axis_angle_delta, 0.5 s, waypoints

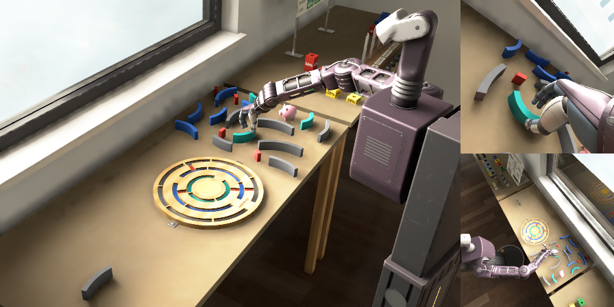R 667 -153 858, 0 0 -100, 99 -12 0, 28, tips 13 19 104, 20 59 105, 5 60 105, -8 34 56, -18 32 50. Base. Camera -414 1048 1847, 57 -59 -56, -70 -71 3

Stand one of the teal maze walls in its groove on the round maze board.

position: -0.1 -0.1 -1.7; rotation: -0.07 0.99 -0.12 0.1; gripper: 1.9; thumb: 0.0 0.5 0.0; index: 0.0 -0.5 0.0; middle: 0.0 -0.5 0.0; ring: 0.0 0.0 0.0; little: 0.0 0.0 0.0
